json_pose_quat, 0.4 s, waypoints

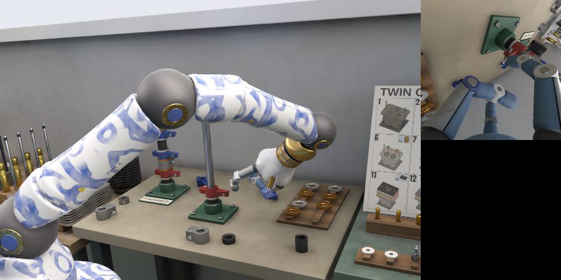R 544 -96 860, 0 74 -67, 1 67 74, 50, tips 0 29 102, 31 17 147, -31 18 147. Base. Camera -173 -727 1268, 66 69 -28, 70 -71 -9
{"arm": {"position": [0.544, -0.096, 0.860], "rotation": [0.001, -0.003, -0.913, -0.407], "gripper": 0.050, "thumb": [0.000, 0.029, 0.102], "index": [0.031, 0.017, 0.147], "middle": [-0.031, 0.018, 0.147]}, "base": [0.000, 0.000, 0.000]}

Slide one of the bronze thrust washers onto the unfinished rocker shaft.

{"arm": {"position": [0.581, -0.169, 0.834], "rotation": [-0.092, -0.222, -0.897, -0.371], "gripper": 0.051, "middle": [-0.032, 0.017, 0.147]}}
